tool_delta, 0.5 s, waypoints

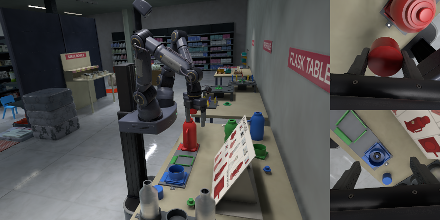R 123 382 988, 0 100 0, 61 0 -79, 90. L 156 446 1378, 0 100 1, -95 0 -30, 55. Base. Camera 690, -2 30 95, 100 6 0

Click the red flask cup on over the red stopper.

R500500500 L567556476500500500490 B500500500
